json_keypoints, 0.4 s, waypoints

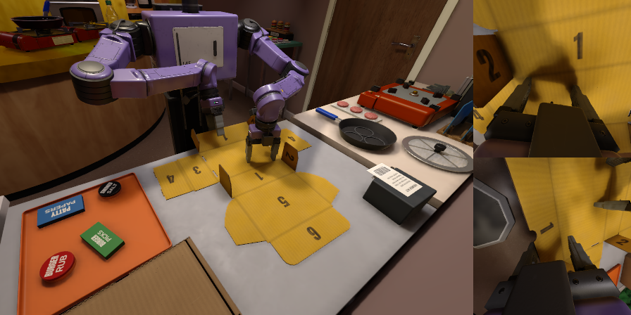R 347 -38 49, 38 1 -92, 92 3 38, 62. L 520 51 15, 0 0 -100, -31 -95 0, 80. Base. Camera 981 -323 467, -68 40 -62, 49 87 4
{"right": {"points": [300.8, -39.0, 159.6, 309.2, -39.0, 33.1, 384.6, -36.9, 64.6]}, "left": {"points": [519.9, 51.7, 135.0, 504.3, 4.0, 15.1, 535.8, 99.0, 15.0]}, "base": [0.0, 0.0, 0.000]}

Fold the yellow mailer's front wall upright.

{"right": {"points": [360.2, -38.3, 186.4, 340.0, -37.8, 61.5, 419.3, -36.3, 74.5]}, "left": {"points": [519.7, 50.9, 126.9, 503.3, 3.1, 7.1, 535.1, 97.9, 6.7]}}
